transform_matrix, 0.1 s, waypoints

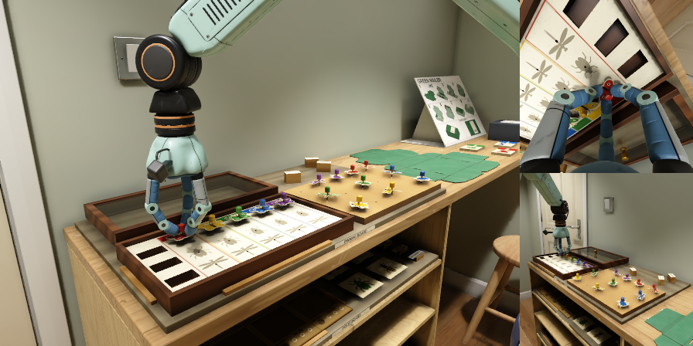R 455 313 61, 1 1 -100, 96 27 1, 14, tips 0 -15 146, 13 8 146, -13 8 147. Base. Camera -35 561 291, 74 -62 -27, -65 -76 -3
matrix: -0.270 0.963 0.014 0.455 0.963 0.270 0.006 0.313 0.002 0.015 -1.000 0.061; gripper: 0.014; thumb: 0.000 -0.015 0.146; index: 0.013 0.008 0.146; middle: -0.013 0.008 0.147
base: 0.000 0.000 0.000

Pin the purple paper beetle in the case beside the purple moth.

gripper: 0.016; index: 0.014 0.008 0.146; middle: -0.014 0.008 0.147
